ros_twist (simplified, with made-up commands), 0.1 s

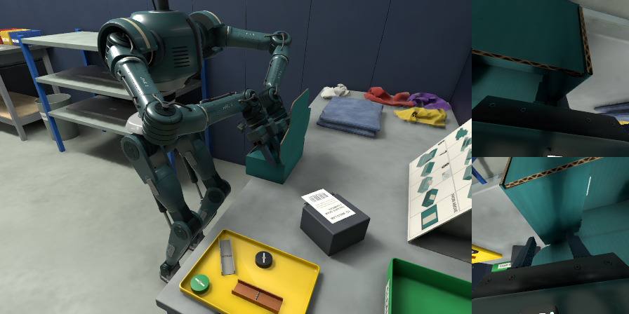R 498 -98 882, 55 -4 -84, 5 100 -1, 60. L 504 97 836, 56 0 -83, 3 100 2, 9. Base. Camera 730 -848 1341, -39 77 -50, 89 45 0

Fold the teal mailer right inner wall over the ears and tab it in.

right_twist: {linear: {x: -0.001, y: 0.003, z: -0.096}, angular: {x: 0.00, y: 0.00, z: 0.00}}
right_gripper: {position: 0.063}
left_twist: {linear: {x: 0.000, y: 0.000, z: 0.000}, angular: {x: 0.00, y: 0.00, z: 0.00}}
left_gripper: {position: 0.000}
cmd_vel: {linear: {x: 0.000, y: 0.000}, angular: {z: 0.00}}
